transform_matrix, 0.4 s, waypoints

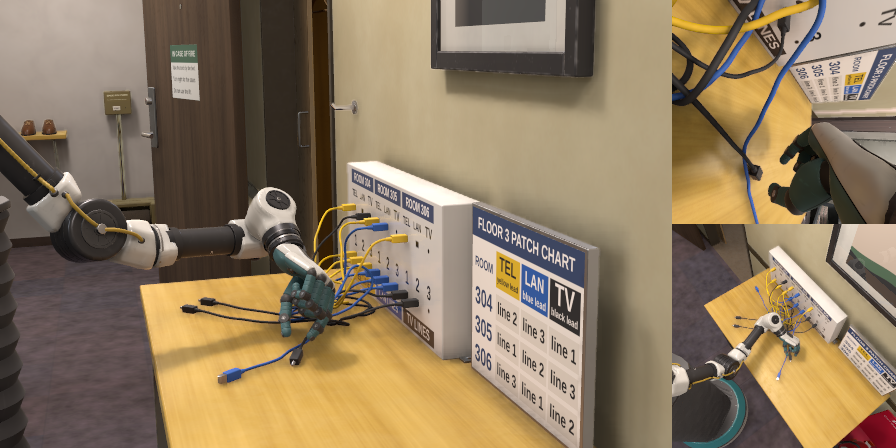R 426 -490 53, -58 -22 -79, 36 -93 0, 16, tips 15 25 125, 15 69 125, 7 44 74, -10 41 66, -22 39 60. Base. Camera -504 -1539 496, 68 71 -19, 72 -70 -2
matrix: 0.734 0.358 -0.577 0.426 0.281 -0.934 -0.222 -0.490 -0.619 0.001 -0.786 0.053; gripper: 0.016; thumb: 0.015 0.025 0.125; index: 0.015 0.069 0.125; middle: 0.007 0.044 0.074; ring: -0.010 0.041 0.066; little: -0.022 0.039 0.060
base: 0.000 0.000 0.000

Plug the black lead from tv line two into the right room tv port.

matrix: 0.778 0.427 -0.460 0.424 0.369 -0.904 -0.216 -0.488 -0.508 -0.002 -0.861 0.041; thumb: 0.015 0.025 0.124; middle: 0.007 0.044 0.075; ring: -0.010 0.041 0.065; little: -0.021 0.039 0.058
